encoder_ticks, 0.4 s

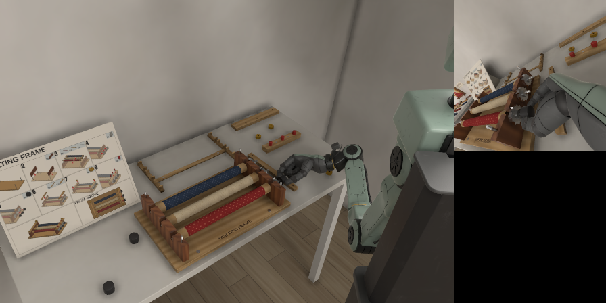R joints 1 11 91 70 -100 6, 476 234 887, -66 68 -33, 75 64 -18, 12, tips 19 35 148, 20 78 149, 8 54 75, -14 52 67. Torso joints 609. Base. Camera -602 395 1871, 77 4 -63, 8 -100 4
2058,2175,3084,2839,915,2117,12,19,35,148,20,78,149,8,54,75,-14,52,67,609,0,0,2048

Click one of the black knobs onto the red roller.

2054,2170,3090,2840,918,2120,0,21,51,143,23,62,145,8,54,75,-14,52,67,609,0,0,2048
